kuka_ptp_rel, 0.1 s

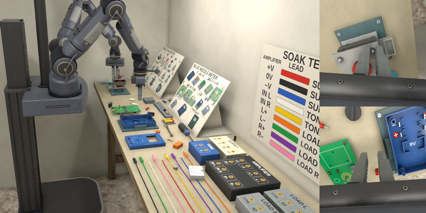R joints -4 40 6 110 -38 41 52, 434 -148 115, 0 0 -100, -21 -98 0, 16. L joints 32 28 22 119 -49 41 -85, 378 291 115, -1 0 -100, -93 38 1, 9. Torso joints 575. Base. Camera 44 -1730 646, 28 90 -34, 96 -29 3

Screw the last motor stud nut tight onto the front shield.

L: PTP_REL {A1 1.50, A2 0.39, A3 1.93, A4 0.02, A5 -1.22, A6 0.77, A7 -10.29}
L: GRIP(0.1)
